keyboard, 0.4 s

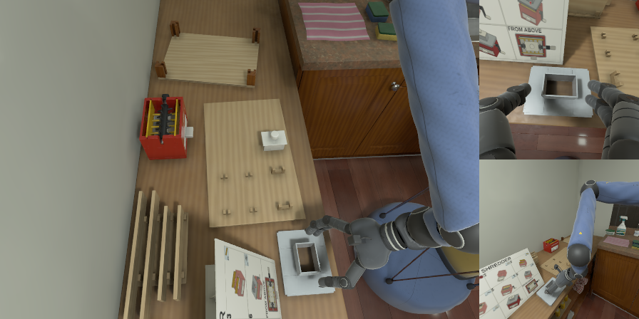R 221 758 165, -62 79 -4, -6 0 100, 104, tips 0 -64 177, 15 62 178, -15 62 178. Base. Camera 843, 2 86 51, 100 -2 0

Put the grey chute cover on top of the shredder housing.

> a2 f3 w1 x12 thumb 0 7 0 index 0 -6 0 middle 0 -5 0
